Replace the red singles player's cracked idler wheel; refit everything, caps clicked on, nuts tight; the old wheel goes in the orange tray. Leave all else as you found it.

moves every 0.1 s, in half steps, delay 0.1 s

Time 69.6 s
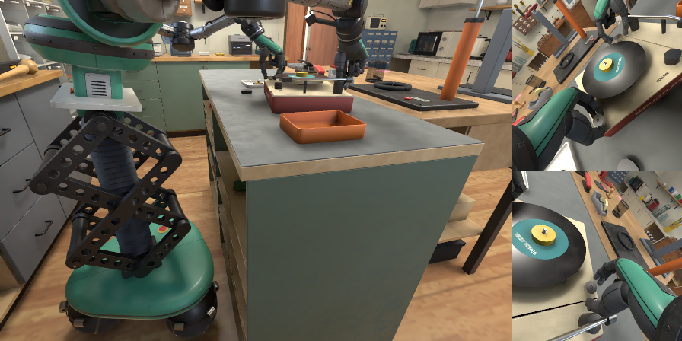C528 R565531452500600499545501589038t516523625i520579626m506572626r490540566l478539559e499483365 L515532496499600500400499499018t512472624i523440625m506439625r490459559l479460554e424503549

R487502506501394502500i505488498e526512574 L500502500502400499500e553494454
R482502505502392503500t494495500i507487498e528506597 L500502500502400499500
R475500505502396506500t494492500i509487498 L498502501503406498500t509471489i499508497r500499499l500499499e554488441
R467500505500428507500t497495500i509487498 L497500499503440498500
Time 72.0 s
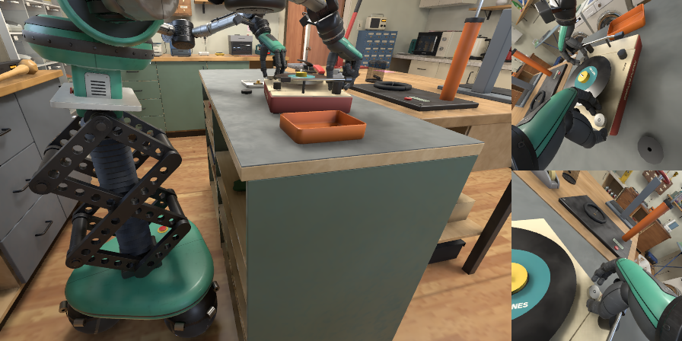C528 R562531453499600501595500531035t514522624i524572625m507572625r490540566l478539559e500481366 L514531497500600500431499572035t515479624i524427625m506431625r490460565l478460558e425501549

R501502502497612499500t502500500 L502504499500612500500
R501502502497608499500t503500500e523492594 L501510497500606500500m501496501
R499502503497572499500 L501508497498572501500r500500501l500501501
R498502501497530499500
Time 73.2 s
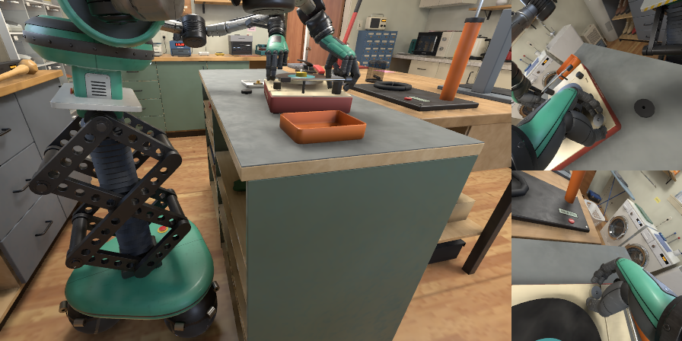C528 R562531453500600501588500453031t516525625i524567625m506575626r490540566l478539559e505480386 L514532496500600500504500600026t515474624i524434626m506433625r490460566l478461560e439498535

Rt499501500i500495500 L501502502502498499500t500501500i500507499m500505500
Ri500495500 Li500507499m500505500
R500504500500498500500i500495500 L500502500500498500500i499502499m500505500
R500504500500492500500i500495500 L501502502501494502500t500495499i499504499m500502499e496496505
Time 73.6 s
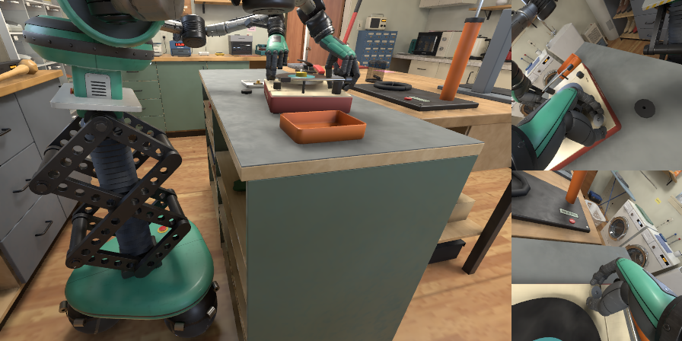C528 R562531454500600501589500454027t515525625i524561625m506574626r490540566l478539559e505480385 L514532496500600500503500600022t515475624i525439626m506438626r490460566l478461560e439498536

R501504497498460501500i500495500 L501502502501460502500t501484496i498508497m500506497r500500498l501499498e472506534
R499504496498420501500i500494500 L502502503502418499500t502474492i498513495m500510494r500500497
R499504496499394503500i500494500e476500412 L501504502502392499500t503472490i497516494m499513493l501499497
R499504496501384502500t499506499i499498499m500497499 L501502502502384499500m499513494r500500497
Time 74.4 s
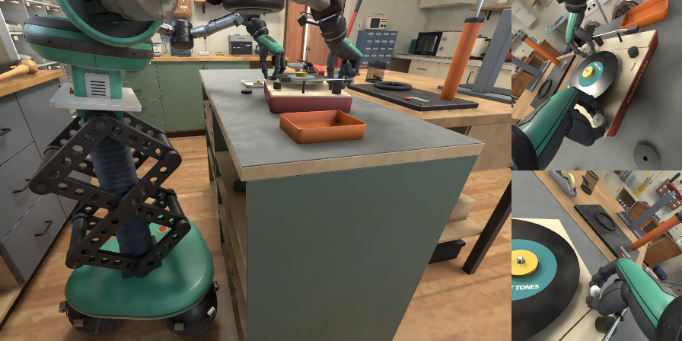C528 R562531453500600500578500562018t518527624i525557626m506564622r490540564l479540557e499481365 L514532496500600500410500544017t514472624i525440625m506438625r490460561l479460555e423501550

R513502494500406500500t500528490i496482493m500496499r500500497l501500498 L503502501502404499500t505474491r500499497l500499498
R515502494500402500500t498528490i497482493m500498500l500500498 L503504501500402500500
R515504494500400500500i496480492r500500497l500500498 L503502501501400502500e548496460
R517504496502400499500t498529489i495482493m500498499l500500498 L502502499503398501500t505474491r500499498l500499498e557488452
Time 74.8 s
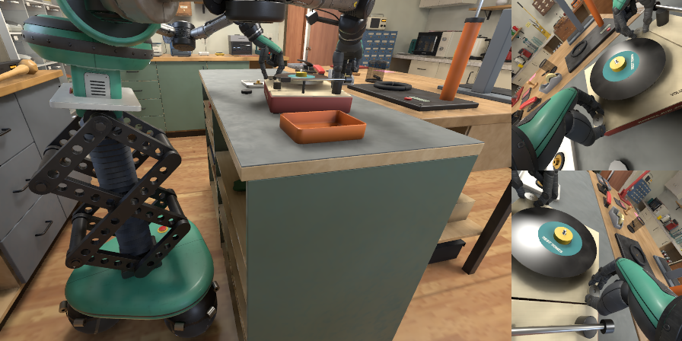C528 R562531453500600499521501598016t520528624i526558626m506561622r490540561l479540555e500484368 L514532497500600499403500477017t514471624i525440625m506438625r490459558l478459553e426502547

R518502498502400499500r500501497l500501498 L502502499503400501500
R514502500502416499500 L502502499503416501500
R513502501502452499500 L503502498501452502500i496515495r500499499
Rt496525490r500501499l500501499
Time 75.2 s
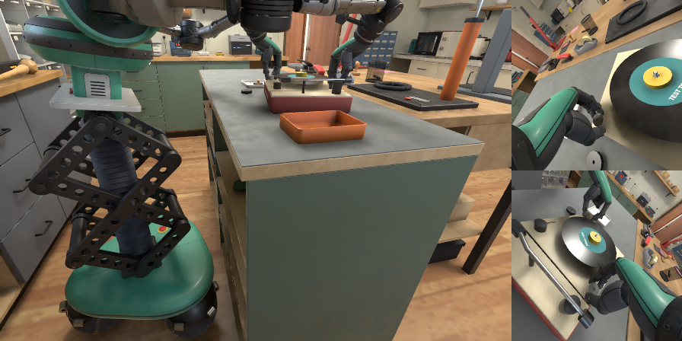C528 R562531453499600500459499591016t523531624i526563628m506562622r490541558l478541552e506487389 L514532497501600500437500422017t514471624i524440625m506438625r490458556l478458551e438501535

R513502501499496498500
hold
Rr500501499
hold
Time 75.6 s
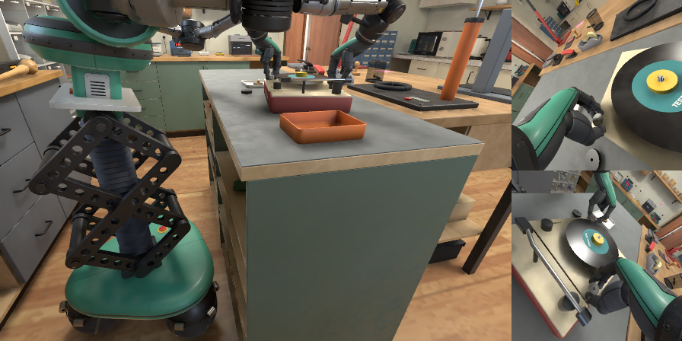C528 R562531453499600500457499590016t523532624i526563628m506562622r490542557l478542552e506487390 L514532497501600500438500422017t515471624i524439626m506438625r490458556l478458551e438501535

R510502500501502497500t497515495i497486496m500498499e501492497 Lt503484495i499510496m500508496
R507504500501506497500t499503500i499498500m500499500r500499500 L502502499499506503500t500497499i500502499m500502499
R506504498499512498500t500499500i500501500m500501500 L502502499499512503500t500501500i500499500m500499500
R504504499499520498500t500499500i499502500m500501500 L504502499500520500500t500501500i499498500m500499500
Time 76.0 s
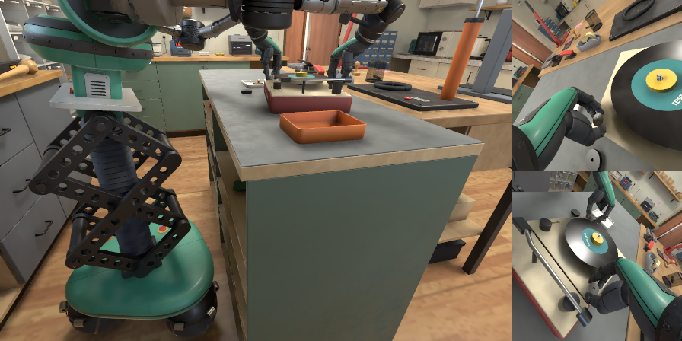C528 R562531453499600500460499591018t523530624i527564628m506563623r490542556l478542551e506486389 L514532497500600500436500423020t515472624i524438626m506437625r490458556l478458551e438501535

R504504499499538498500t500498500i499502500m500502500 L504502499500538500500t500501500i499498500m500498500
R502506499499570498500t500498500i499502500m500503500 L502504499498570501500t500502500i500497500m500497500e459494550
R502506499500594500500t497493500i499508498m500509501r500499502l500499501 L500502500498596501500t500506500i500489500m500493500r500501502l500501502
R500506500500602500500t495493500i499512497m500509502r500501504l501497503 L498500501498602501500t500507500i500488500m500493500r500501504l501502503
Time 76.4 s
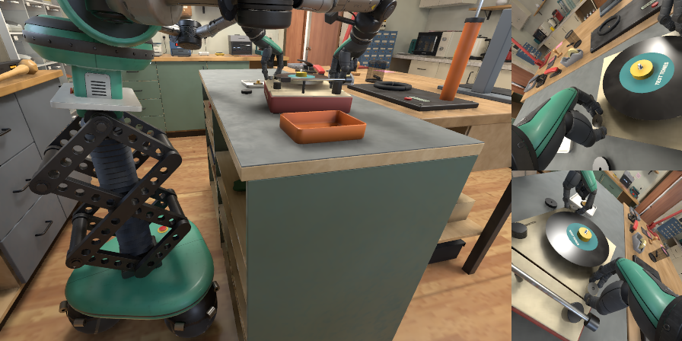C528 R562531453500600499495501600023t523528624i527566628m506566623r490541557l478541551e504486378 L515532496500600500412500452025t515475624i523436626m506434625r490458556l478458551e434501541

R501506502500598500500t494495500i498510497r500499506l501498505e474476438 L501500502498598501500t500504500i500489499r500503505l501502505
R499504503502594499500t495498500i497507498m500502501r500499504l500500504 L501496502497594499500t500499500r500501506l500501503
R499502503500592500500i496503499m500499501r500500502l500500503 L501492502497594499500l500500502
R497502502500594500500t499500500i499498500m500498500r500500502e502496503 L501492502497596499500i500503501r500499503l500500502
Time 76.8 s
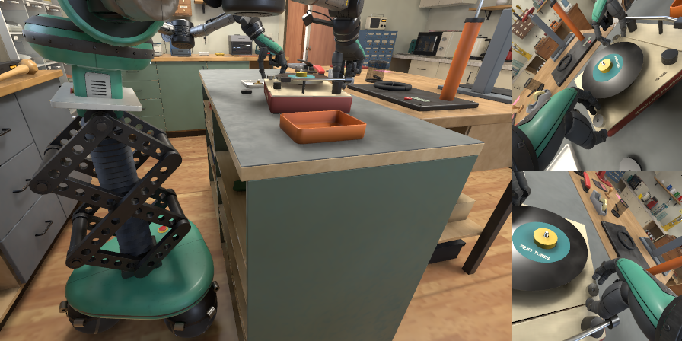C528 R563531452500600500561500580038t514522624i524577624m506574625r490540562l478540556e499482365 L515531496499600501402499520038t515479624i523424625m506428625r490460562l478461556e424500550

R496502505499600498500i501496501l500500502 L501494502497600499500i501503501r500500502
R497502507499606498500t506501500i501495501r500500502 L501498502497604499500i501503501r500500502l500500502
R498500511499610498500t510501501r500500502l500500502 L500500500497608499500
R497500514500610500500t516500502l501500501 L500504500500610500500l501500502
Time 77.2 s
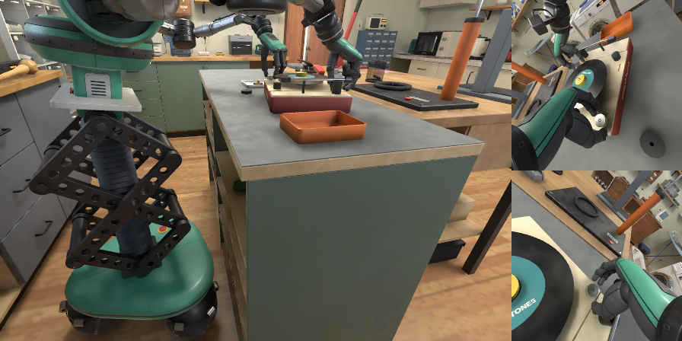C528 R563532451500600500600500510034t501523622i523572625m506572625r490540565l478539559e501481370 L515531496500600500447500585033t515478624i524428626m506432624r490460566l478461558e428501546

R496498515500612500500t521500502e527494600 L502510499500612500500m501494501
R495496518500588500500t525498503e520484590 L500510500498588501500
R498500508497548499500t517499500e508490548 L498506501498546501500
Lm499500500
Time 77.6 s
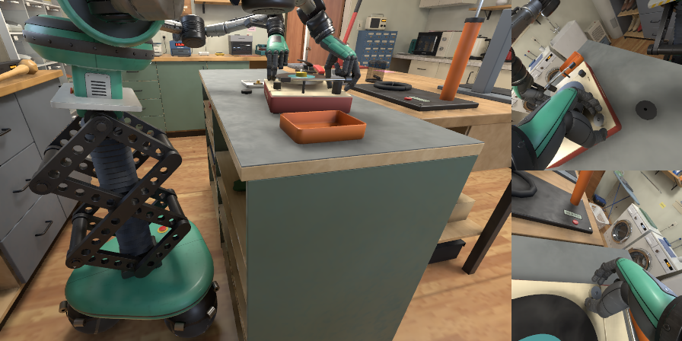C528 R563531453500600501589500455035t520522625i523572625m506574625r490540566l479539559e505480384 L515532497500600499502501600035t515478624i524428626m507427625r490460566l479461559e438498536

Rt504499500m501497500
Rt496501500m500498500 Lm500501500
Rt491507499i500498500m500496499r500500499l500500499
Rt491507499r500500498l500500498 Lt500498500i500504500m500503500
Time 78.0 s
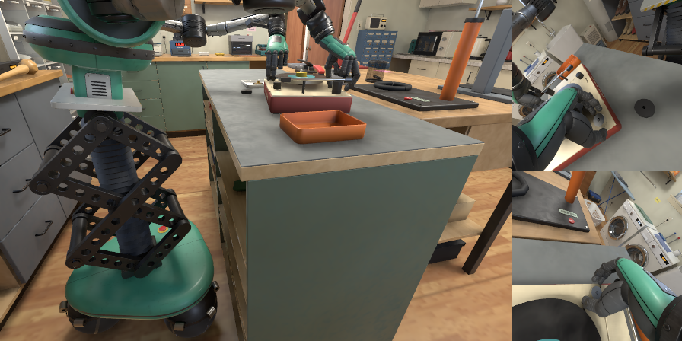C528 R562531453500600500588500452034t521524624i523571625m506575626r490540566l479539559e505479386 L515532496500600500505500600035t515478624i524429626m506428625r490460566l479461559e439497535

Rt494507499i500498500r500500497 Lt500496500i500506500m500505500
Rt497505499i500498500m500495499l500500498 Lt500496500i500507499m500505500
Rt498506498m500494498r499501498l500500498 L498500501502498499500t500496500i500507499m500505500
R499500498500498500500t498507498i500498499r499501498l500501498 Lt500497500i500506500m500505500
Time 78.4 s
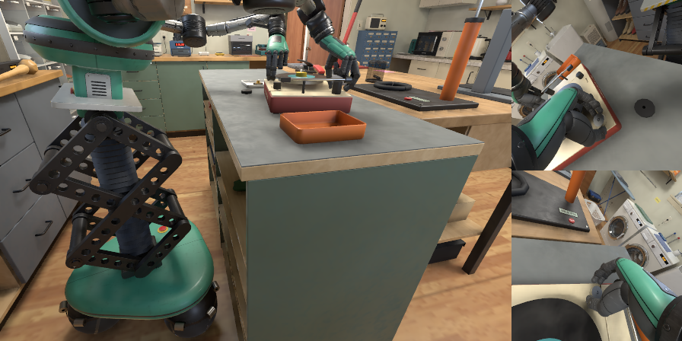C528 R562531454500600500588500452030t518527624i523569625m506575626r491540563l479539557e505479386 L515532496500600500504500600026t515475624i524435625m506433625r490460566l479461559e439497535

Rt498510498i500496499m500491498r500501497l500501498 L500500500500498500500t500496500m500505500
R499500498500498500500t498509498l501501498 Lt500501500i499499500m500505500
Rr500501497l500501498 L500502500500498500500m500505500
R502500499500492500500t498511497i500498500m499489497l500501498 L500502500500492500500t501495499i499505499m500502499
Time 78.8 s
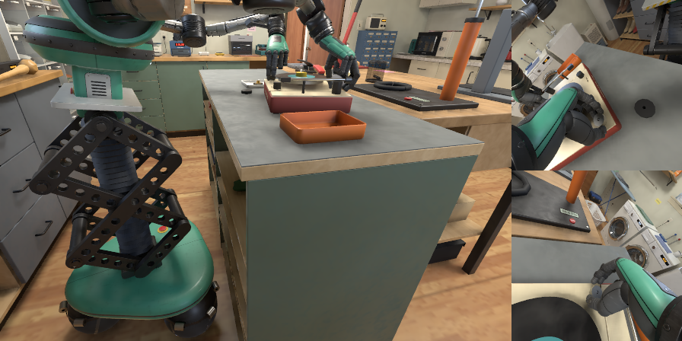C528 R562531454500600500589500454027t518528624i523565624m507576626r490541560l479541554e505479386 L515532496500600500503500600022t515474624i524436626m506438626r490460566l479461559e439497535

R501502497501454502500t499513497i500498500m499488497r500501497l500501498 L501502502500454500500t502482496i499511498m500506497r500500498l500500498
R499502498501414502500t499515496i499497500m499487497r500501498l500500498 L501502502501414502500t503473492i498515496m499510495r500500497e441518562
R498502494500392500500t498517495i499496499m500489497 L498502501503392501500t503471489i497515494m499512494l500500497
R500500493502388499500t496517495i499495499m500490497e472504417 L500504500502386499500t504473490i497516494r500500497
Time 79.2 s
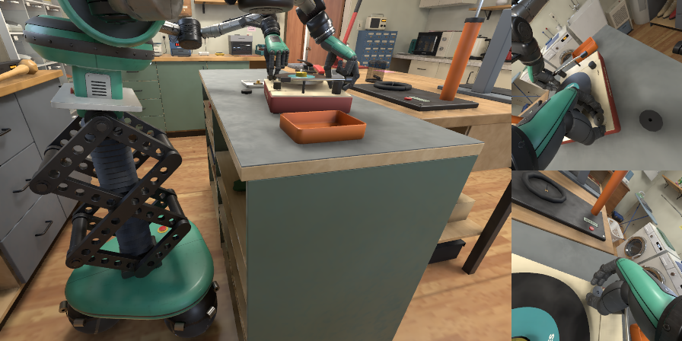C528 R562531454500600500600500493019t521532623i523562624m506570625r490543557l478542552e504480378 L515532497500600500463500593018t514471624i524438626m506438625r490460564l479461558e433500542

R503500491503392501500t494516495i500495499m500490497 L500504500502390499500r500500497l501499498e451508538
R505498489503398501500m500489496l501500501 L499504498500398500500t506474490r500500497l501499498e471518518
R505498494503402501500t492515494m501489496 L501504497500402500500t506473490r500500497l500499498
R505498497502402499500t489517493i499493498m502487495 L501502497502404499500
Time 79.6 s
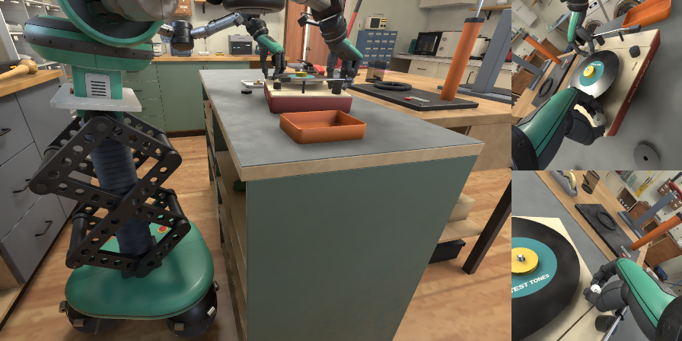C528 R562532453499600499578501562012t530537622i523560624m503568625r490543557l478541552e499481365 L515532497499600500409500542017t513471624i524439625m506439625r490460560l479460555e423502550

R503498498503402501500t487518493m503487495 L501502497502404499500r500499497l500500498
R502498499503400501500t485518493i498491497l500500499 L502502496502402499500
R498498501503396501500 L502502496502398499500t508472490l500499498e550494456
R498500501501392502500t483514495i498486496m503489495r500500499 L501502497503396501500t508472489r499499499
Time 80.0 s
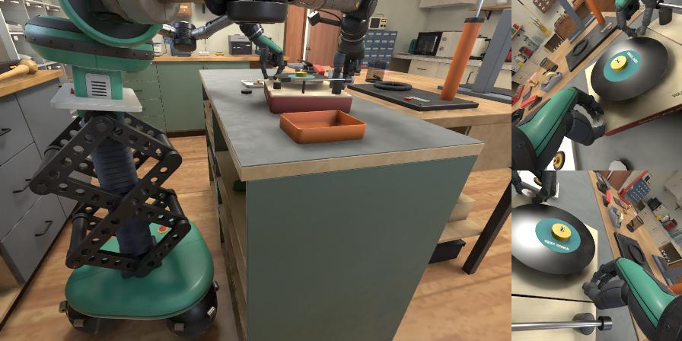C528 R562531453500600499521501598001t533544619i523562624m505559622r490543557l479541552e500484367 L515532497500600500403500475017t512471624i524439625m506439624r491459557l479459553e427503547

R509500496501392502500 L502502496503394501500e563490436
R508498497503418501500 L502502496503420501500
R508498497502460499500t487514494i498487496 L503500498503460501500i497516494r500499499l500500499
hold
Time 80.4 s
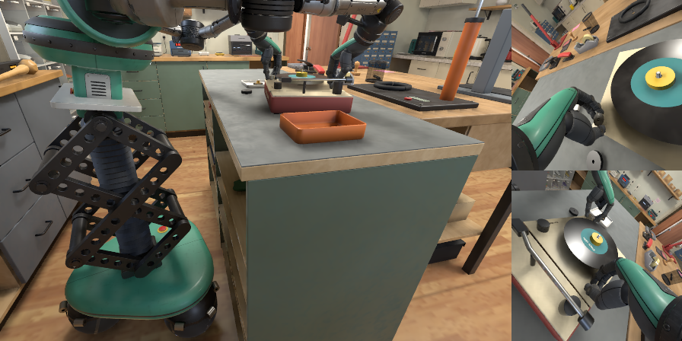C528 R562531453499600501458499591001t532544620i523561624m506559623r490543556l478541551e505487387 L515532497500600500436500423017t514471624i524439626m506439624r490458557l478458552e437501536

L501500497
Lt506477492i497514495m500509497
Rt490514494 Lt505482495i497512496m500506498
R505500497499504498500t491511496i499490497m500494498r499500501l500500501 L502502499500502500500t502491498i499506498m500503499
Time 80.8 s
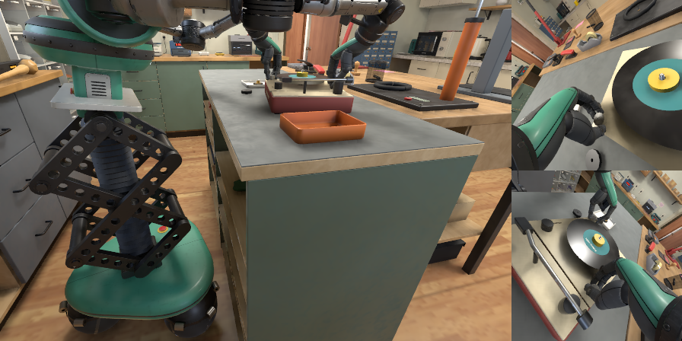C528 R562531453500600500456499590001t532544620i523561625m506559623r490543556l478541551e506487389 L515532497500600500438500422017t515471624i524438626m506439625r490457556l478458551e438501535

R505500497499508498500t489497501i500499499m500502500r500499504l501499503 L502502499500506500500t499500500i500501500m500500499
R504500495500516500500t488482504i500508500m500510502r500498508l501498507 L502502499498514501500t499500500i501499500m500499500
R504500495500524500500t488478505i500511501m500512502r500498507l500499504e495494465 L502502499498522501500t499501500i500499500m500498500
R506502498499548498500t488477504i500511501m500511502 L502502499498548501500t499501500i500498500m500498500
